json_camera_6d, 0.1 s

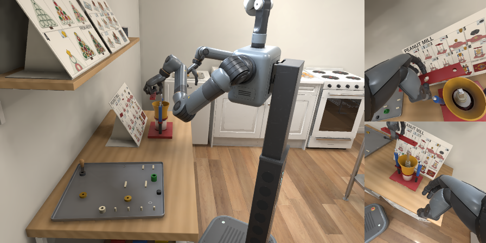R 63 -249 1754, 18 97 13, -98 18 4, 40, tips 17 18 124, 26 75 125, 6 75 124, -15 75 121. L -167 -154 1524, -4 86 51, 96 -11 25, 13, tips 17 -25 108, 26 -66 109, 6 -45 64, -14 -42 56. Base. Camera 739, 3 -92 -40
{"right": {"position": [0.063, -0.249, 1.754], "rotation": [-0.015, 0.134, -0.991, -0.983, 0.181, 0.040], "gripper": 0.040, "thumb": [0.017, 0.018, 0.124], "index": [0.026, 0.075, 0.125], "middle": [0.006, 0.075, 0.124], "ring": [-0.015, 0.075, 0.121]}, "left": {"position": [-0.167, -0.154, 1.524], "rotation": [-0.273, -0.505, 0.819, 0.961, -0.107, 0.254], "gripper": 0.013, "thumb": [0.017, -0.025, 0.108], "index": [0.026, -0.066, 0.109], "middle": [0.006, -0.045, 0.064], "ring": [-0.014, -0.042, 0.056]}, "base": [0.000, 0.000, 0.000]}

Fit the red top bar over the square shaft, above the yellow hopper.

{"right": {"position": [0.063, -0.249, 1.754], "rotation": [-0.015, 0.133, -0.991, -0.983, 0.180, 0.039], "gripper": 0.040, "thumb": [0.017, 0.018, 0.124], "index": [0.026, 0.075, 0.125], "middle": [0.006, 0.074, 0.124], "ring": [-0.015, 0.076, 0.121]}, "left": {"position": [-0.142, -0.181, 1.561], "rotation": [-0.271, -0.507, 0.818, 0.962, -0.108, 0.251], "gripper": 0.000, "thumb": [0.019, -0.040, 0.102], "index": [0.025, -0.051, 0.102], "middle": [0.006, -0.045, 0.064], "ring": [-0.013, -0.042, 0.056]}, "base": [0.000, 0.000, 0.000]}
